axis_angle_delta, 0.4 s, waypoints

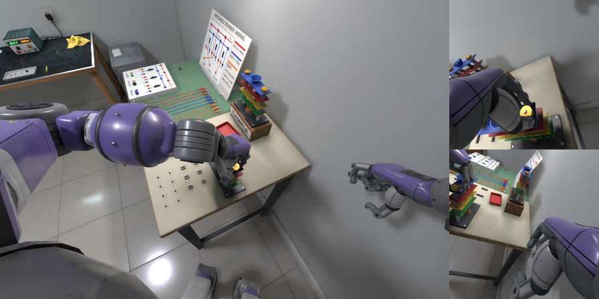R 327 -248 202, -7 16 -98, 91 42 0, 30, tips 16 16 107, 16 78 108, 6 44 74, -10 40 66. L 345 58 167, 0 0 -100, -87 49 0, 15, tips 17 -31 124, 24 -61 125, 5 -62 125, -10 -41 59. Base. Camera 95 20 604, 56 16 -82, 27 -96 0

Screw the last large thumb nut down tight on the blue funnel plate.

right position: 0.0 0.0 0.0; gripper: 3.0; thumb: -0.1 0.0 0.0; index: 0.0 0.0 0.0; middle: 0.0 0.0 -0.1; ring: 0.0 0.0 0.0
left position: 0.0 0.0 -0.1; rotation: 0.00 0.00 -1.00 34.5; gripper: 0.1; thumb: 0.1 -3.0 -1.3; index: -0.3 1.6 -0.6; middle: 0.0 1.4 -0.6; ring: 0.0 -0.1 -0.2
base: 0.0 0.0 0.0
